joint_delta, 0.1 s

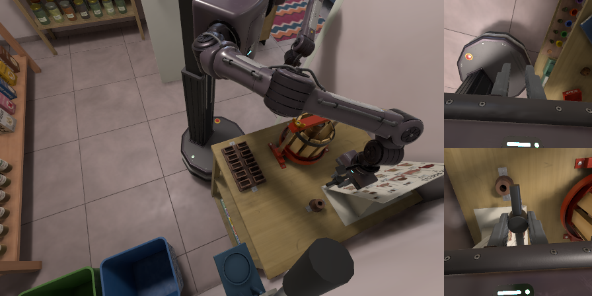R joints 110 26 -126 56 -77 29 -112, 628 -289 962, 1 0 -100, -77 64 -1, 27. L joints 89 58 -126 132 -61 -24 -143, 280 213 773, 0 0 -100, 86 -50 0, 22. Torso joints 701. Base. Camera 343 -718 1618, -17 45 -87, 88 47 6

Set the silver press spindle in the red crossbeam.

R579500485608495528583473 L500500500500500500499500 B500500500
